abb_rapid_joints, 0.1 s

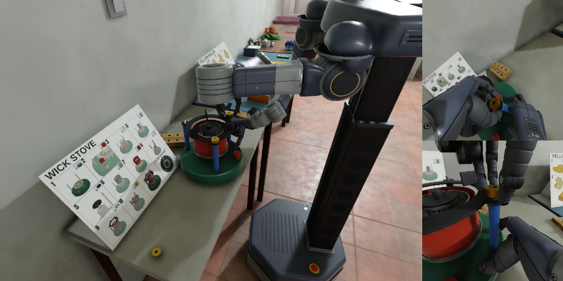R joints 59 22 -133 106 -37 -84 133, 378 -11 71, 44 42 -80, 74 -66 6, 76, tips 16 1 124, 23 92 126, 6 92 125, -10 41 66, -21 39 59. L joints 9 88 -101 116 48 -92 109, 378 -18 211, 0 -1 -100, -100 2 0, 32, tips 15 -23 125, 24 -71 126, 6 -70 125, -10 -40 66, -21 -39 59. Torso joints 629. Base. Camera 265 828 700, 18 -78 -59, -98 -20 -4
T_ROB_R: MoveAbsJ [59.2,21.6,-133.4,106.3,-37.3,-83.8,132.5], vmax, fine, tool0;
T_ROB_R: g_MoveTo 76.4;
T_ROB_R: Set_thumb [16.1,0.8,124.5];
T_ROB_R: Set_index [23.4,92.1,125.6];
T_ROB_R: Set_middle [6.2,92.4,125.0];
T_ROB_R: Set_ring [-9.8,40.5,65.8];
T_ROB_R: Set_little [-20.9,38.8,59.3];
T_ROB_L: MoveAbsJ [9.2,88.4,-101.3,116.3,47.9,-92.0,108.9], vmax, fine, tool0;
T_ROB_L: g_MoveTo 32.0;
T_ROB_L: Set_thumb [15.0,-23.5,124.7];
T_ROB_L: Set_index [23.6,-70.6,125.7];
T_ROB_L: Set_middle [6.2,-70.5,125.1];
T_ROB_L: Set_ring [-9.8,-40.4,65.7];
T_ROB_L: Set_little [-21.5,-39.1,59.5];
Set_torso [628.7];
Set_base [0.0,0.0,0.0];

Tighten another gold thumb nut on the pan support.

T_ROB_R: MoveAbsJ [58.7,21.1,-133.5,104.7,-38.1,-83.8,132.7], vmax, fine, tool0;
T_ROB_R: g_MoveTo 76.9;
T_ROB_R: Set_thumb [4.8,0.9,123.7];
T_ROB_R: Set_index [23.4,92.2,125.6];
T_ROB_R: Set_middle [4.3,92.9,125.5];
T_ROB_R: Set_ring [-9.9,40.6,65.1];
T_ROB_R: Set_little [-21.0,38.8,58.9];
T_ROB_L: MoveAbsJ [9.4,88.5,-101.2,116.1,48.2,-91.6,108.1], vmax, fine, tool0;
T_ROB_L: g_MoveTo 29.6;
T_ROB_L: Set_thumb [15.0,-26.0,124.7];
T_ROB_L: Set_index [23.6,-68.0,125.7];
T_ROB_L: Set_middle [6.2,-68.5,125.1];
T_ROB_L: Set_ring [-9.9,-40.4,65.8];
T_ROB_L: Set_little [-21.2,-39.1,59.6];
